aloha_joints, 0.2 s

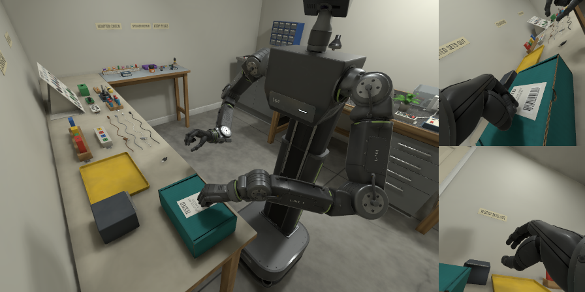R joints -19 48 -32 118 82 51 -31, 426 -219 157, 90 28 -34, 42 -32 85, 21, tips 12 22 105, 20 56 105, 5 57 105, -8 34 56, -18 33 50. L joints 25 28 -45 102 39 -40 -3, 519 12 97, 25 -28 -93, -62 69 -37, 0, tips 18 -37 68, 14 -40 105, 6 -37 62, -9 -34 56, -19 -33 50. Torso joints 788. Base. Camera 776 367 627, -54 -62 -57, -78 63 4
[0.435, 0.483, -0.793, 1.776, 0.687, -0.699, -0.049, 0.00, 0.018, -0.037, 0.068, 0.014, -0.040, 0.105, 0.006, -0.037, 0.062, -0.009, -0.034, 0.056, -0.019, -0.033, 0.050, -0.336, 0.837, -0.559, 2.067, 1.438, 0.889, -0.540, 0.27, 0.012, 0.022, 0.105, 0.020, 0.056, 0.105, 0.005, 0.057, 0.105, -0.008, 0.034, 0.056, -0.018, 0.033, 0.050, 0.788, 0.000, 0.000, 0.000]

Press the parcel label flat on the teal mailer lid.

[0.374, 0.504, -0.786, 1.836, 0.640, -0.696, -0.024, 0.00, 0.017, -0.038, 0.068, 0.015, -0.040, 0.104, 0.006, -0.037, 0.062, -0.009, -0.034, 0.056, -0.019, -0.033, 0.050, -0.335, 0.837, -0.559, 2.067, 1.438, 0.888, -0.540, 0.27, 0.012, 0.022, 0.105, 0.020, 0.056, 0.105, 0.005, 0.056, 0.105, -0.008, 0.034, 0.055, -0.018, 0.033, 0.050, 0.788, 0.000, 0.000, 0.000]
